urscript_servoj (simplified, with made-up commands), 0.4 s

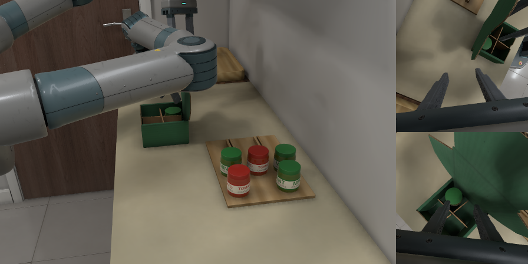R joints 92 2 -88 97 69 -85 77, 608 150 962, 37 13 -92, 31 -95 -1, 58. L joints 106 34 -102 54 -63 94 -54, 743 318 1054, -8 -23 -97, -96 -25 14, 66. Torso joints 665. Base. Camera 144 -929 1455, 41 78 -47, 88 -47 -2
right: servoj([1.6002, 0.0398, -1.5441, 1.6865, 1.2064, -1.4914, 1.3426])
right: rq_move(140)
left: servoj([1.8446, 0.6005, -1.7860, 0.9468, -1.1071, 1.6470, -0.9467])
left: rq_move(123)
set_torso([0.665])
set_base([0.000, 0.000, 0.0000])

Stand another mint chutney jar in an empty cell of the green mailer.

right: servoj([1.6652, 0.2059, -1.4792, 1.9562, 1.3519, -1.7139, 1.7951])
right: rq_move(118)
left: servoj([1.8456, 0.5997, -1.7860, 0.9440, -1.1069, 1.6488, -0.9480])
set_torso([0.664])
set_base([0.000, 0.000, -0.0004])
